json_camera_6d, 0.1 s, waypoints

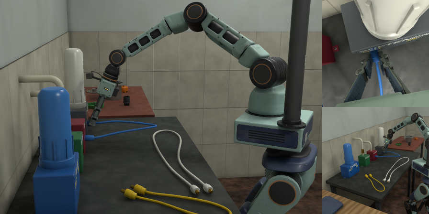R -280 55 1676, -38 91 17, -12 -24 96, 19. Base. Camera 1345, 1 -97 -23
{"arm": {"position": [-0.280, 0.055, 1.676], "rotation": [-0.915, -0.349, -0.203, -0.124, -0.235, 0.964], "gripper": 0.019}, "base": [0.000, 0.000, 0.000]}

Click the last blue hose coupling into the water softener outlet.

{"arm": {"position": [-0.279, 0.054, 1.676], "rotation": [-0.915, -0.348, -0.205, -0.126, -0.236, 0.964], "gripper": 0.036}, "base": [0.001, -0.001, 0.000]}
